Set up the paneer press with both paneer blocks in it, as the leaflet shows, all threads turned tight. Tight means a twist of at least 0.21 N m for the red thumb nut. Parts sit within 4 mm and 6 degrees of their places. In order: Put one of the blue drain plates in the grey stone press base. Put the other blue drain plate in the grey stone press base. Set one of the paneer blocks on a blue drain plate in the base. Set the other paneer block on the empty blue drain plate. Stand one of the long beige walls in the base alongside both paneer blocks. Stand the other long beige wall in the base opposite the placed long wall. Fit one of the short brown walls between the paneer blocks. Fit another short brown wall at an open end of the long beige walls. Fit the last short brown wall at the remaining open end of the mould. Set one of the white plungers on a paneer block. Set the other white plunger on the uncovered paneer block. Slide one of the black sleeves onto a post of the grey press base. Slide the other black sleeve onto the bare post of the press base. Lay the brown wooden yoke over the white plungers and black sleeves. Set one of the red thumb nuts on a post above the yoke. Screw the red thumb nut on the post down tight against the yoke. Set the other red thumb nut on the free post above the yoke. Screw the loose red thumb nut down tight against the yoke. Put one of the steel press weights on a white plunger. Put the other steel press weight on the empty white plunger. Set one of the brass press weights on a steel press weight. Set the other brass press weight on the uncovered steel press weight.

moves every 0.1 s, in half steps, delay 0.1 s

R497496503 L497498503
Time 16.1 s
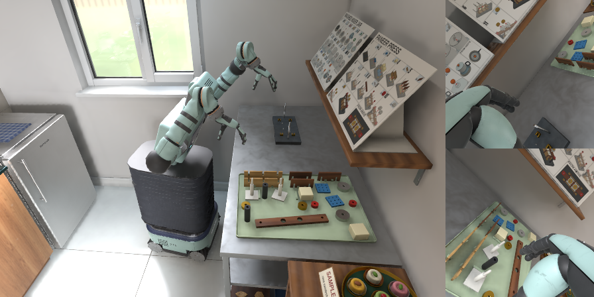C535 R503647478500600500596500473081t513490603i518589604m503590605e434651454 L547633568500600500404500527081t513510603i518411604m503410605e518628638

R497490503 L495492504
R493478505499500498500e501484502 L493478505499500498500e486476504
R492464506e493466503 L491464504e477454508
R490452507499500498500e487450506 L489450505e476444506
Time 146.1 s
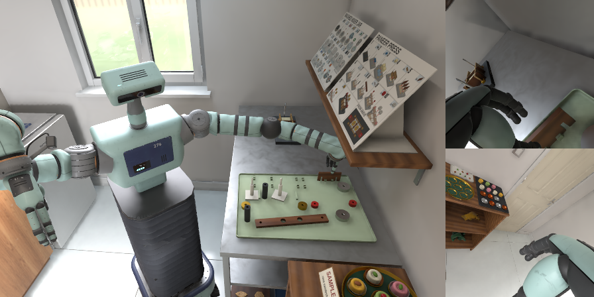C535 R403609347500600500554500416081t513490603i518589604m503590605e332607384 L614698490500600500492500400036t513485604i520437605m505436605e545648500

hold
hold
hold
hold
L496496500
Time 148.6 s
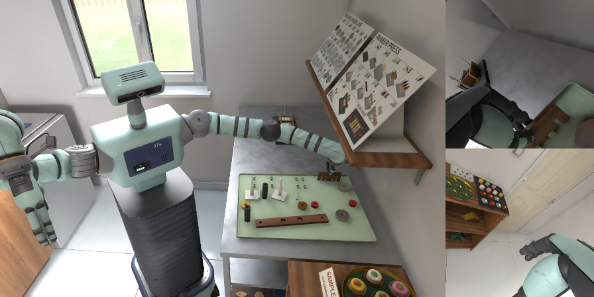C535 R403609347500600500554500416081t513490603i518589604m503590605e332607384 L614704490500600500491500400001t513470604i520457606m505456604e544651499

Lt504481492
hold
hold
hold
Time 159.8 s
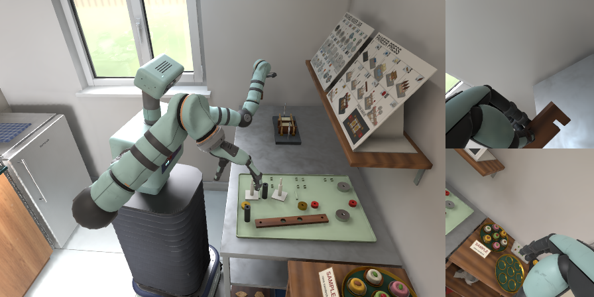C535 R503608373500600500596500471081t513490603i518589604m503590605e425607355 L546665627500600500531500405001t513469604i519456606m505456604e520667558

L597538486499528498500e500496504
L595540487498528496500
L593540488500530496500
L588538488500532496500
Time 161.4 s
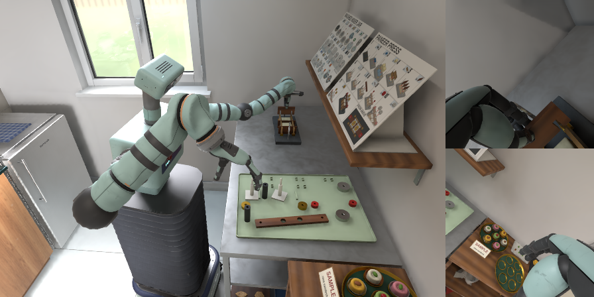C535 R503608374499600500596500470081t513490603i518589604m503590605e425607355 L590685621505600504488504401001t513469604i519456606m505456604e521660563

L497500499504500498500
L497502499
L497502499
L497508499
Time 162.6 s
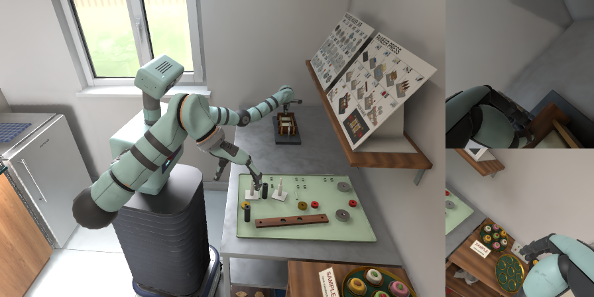C535 R503608374500600500596500471081t513490603i518589604m503590605e425607355 L590696621506600507488507401001t513469604i519456606m505456604e518669562

L496514500
L497508499
hold
hold
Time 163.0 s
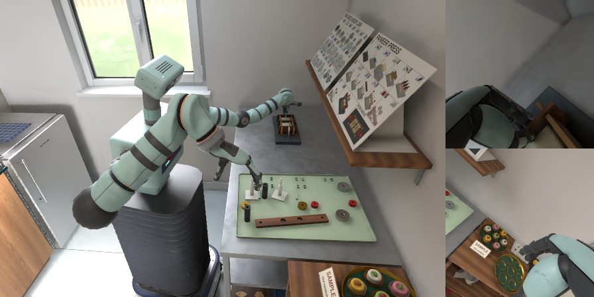C535 R503608374500600500596500471081t513490603i518589604m503590605e425607355 L590699621506600507488507401001t513469604i519456606m505456605e518670562

hold
Lt502490497i499506498m500504498
L497498499t501500500i500501500m500501500
Lt500501500i500499500m500499500
Lt500501500i499499500m500498500
Lt500502500i500496501m500498500
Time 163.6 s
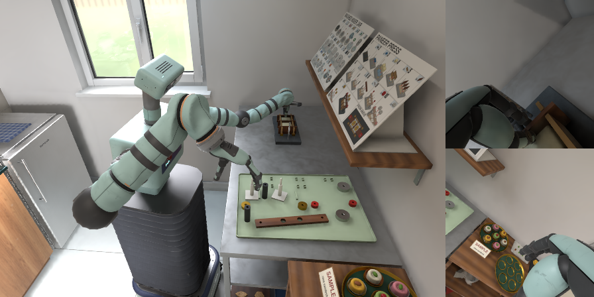C535 R503608374500600500596500471081t513490603i518589604m503590605e425607355 L590699621506600507488507401003t513471604i519455606m505455605e518670562

Lt500503500i500496500m500497500
Lt500509500i500487499m500491500
L497494499t500516500i500485498m500487500
L498480501t500516499i501488498
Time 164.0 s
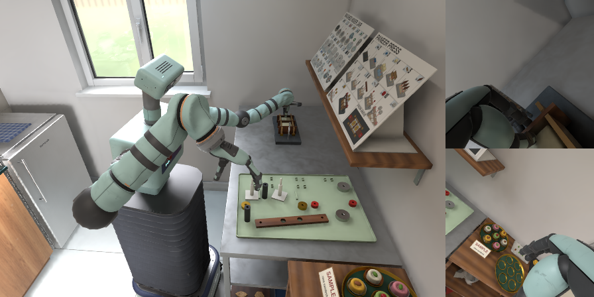C535 R503608373500600500596500471081t513490603i518589604m503590605e425607355 L590699621506600507488507401010t513474604i519451607m505451605e518670562

L496460502t500509500
L492436501t500499500
L486420504500502500500t500495501m500499500
L477412508495508504500
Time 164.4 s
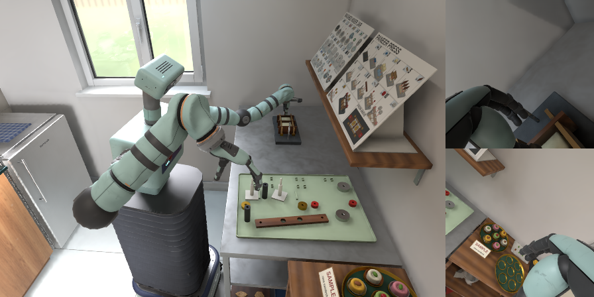C535 R503608374499600500596500471081t513490603i518589604m503590605e425607355 L589691621506600507488507401035t513487604i520439605m505440605e519668562

L468414512492514508500
L464426513492516508500e504470514
L466444513492512508500e502476514
L478468510495506504500
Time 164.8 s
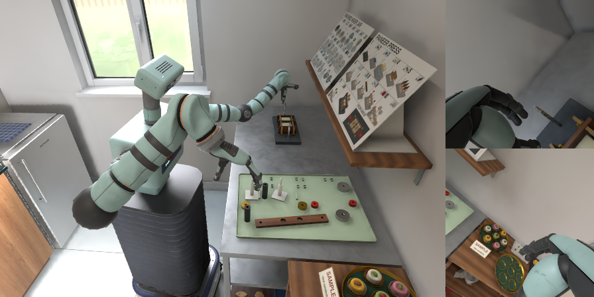C535 R503608373499600500596500471081t513490603i518589604m503590605e425607355 L583674623502600502479502402030t513482605i520439605m505440605e520661563

L493488503
hold
hold
hold
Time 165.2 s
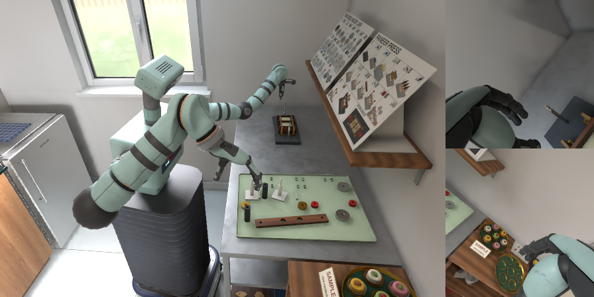C535 R503608374499600500596500471081t513490603i518589604m503590605e426607355 L581670624500600500476500403030t513482605i520439605m505440605e521660564

L499488503503502497500
L506470508507502491500e495494513
L513446514511504484500e489488529
L518424516515508478500e485482541
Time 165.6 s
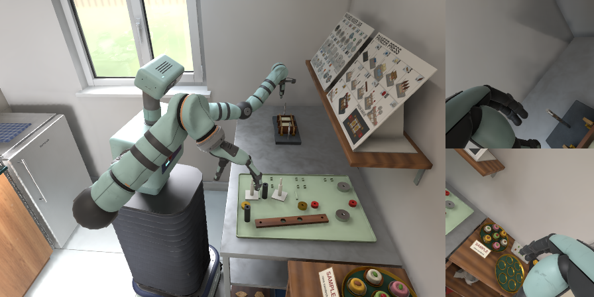C535 R503608374500600500596500471081t513490603i518589604m503590605e425607355 L582667625504600502475503403030t513482605i520439605m505440605e520659566

L524408511518512472500e478480551
L528400499520518472500e471474558
L530410483518524477500e464468563
L529436468515530485500e459464566
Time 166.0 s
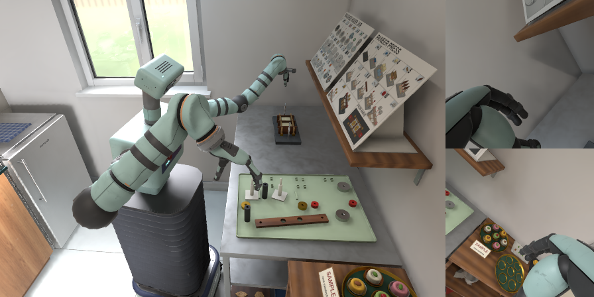C535 R503608374499600500596500471081t513490603i518589604m503590605e425607355 L588648628522596515469521407030t513482605i520439605m505440605e515654576

L524472459509530496500e453462562
L510512458502528506500e450458561
L493548468494522516500e448454555
L473572483489512524500e450450546
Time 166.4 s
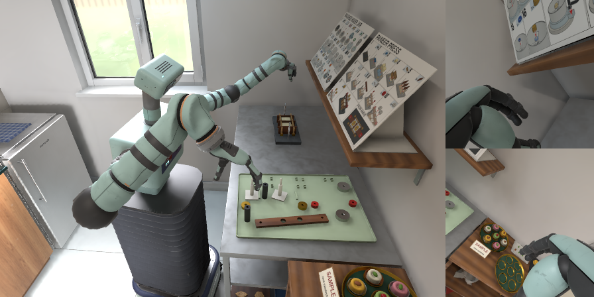C535 R503608373499600500596500471081t513490603i518589604m503590605e425607355 L594642620529594517451530418030t513482605i520439605m505440605e505646590

L456584499484504529500e452454536
L444582511482496528500e458458529
Re503498501 L442570517483490525500e467466519
L449552518486490519500e479476511
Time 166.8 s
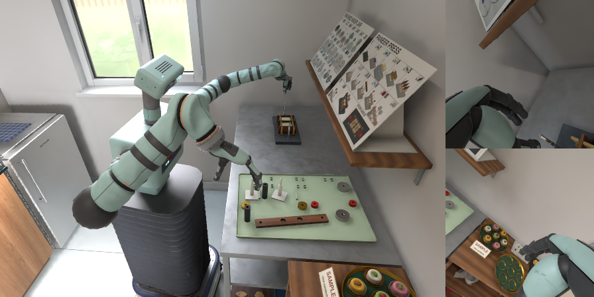C535 R503608374499600500596500471081t513490603i518589604m503590605e425607355 L586660619510599507444512418030t513482605i520439605m505440605e494635599

L464530513490492511500e485484506
L481512506e499496503
L493500499499500503500
hold
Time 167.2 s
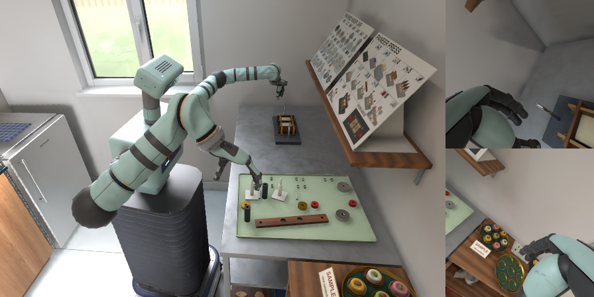C535 R503608374499600500596500471081t513490603i518589604m503590605e425607355 L578669622501600500449500414030t513482605i520439605m505440605e490631601

hold
hold
hold
L492486477
L490480452500502500500
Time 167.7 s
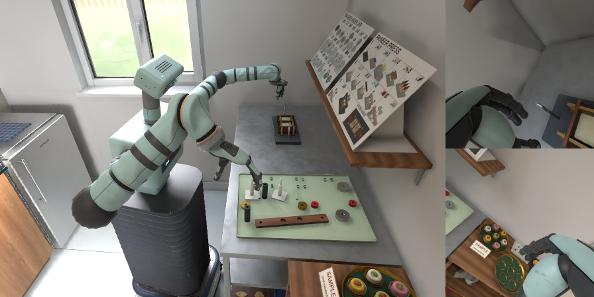C535 R503608374499600500596500471081t513490603i518589604m503590605e425607355 L578669621500600500448500414030t513482605i520439605m505440605e490631601

L487486436500516500500
L485496421500528500500
L482502409500532500500
L481506401497532499500
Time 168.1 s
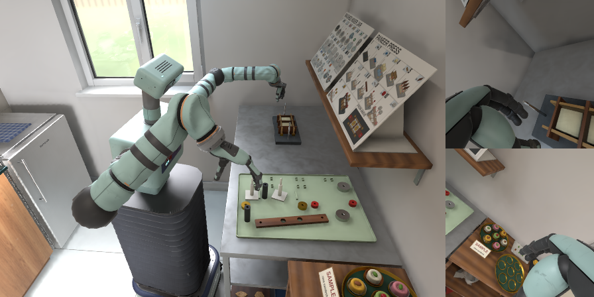C535 R503608374499600500596500470081t513490603i518589604m503590605e425607355 L576667608500600501439500421030t513482605i520439605m505440605e487627602

L482508399498532501500
L484508398498530501500
L483510396498530501500
L481510397498530501500
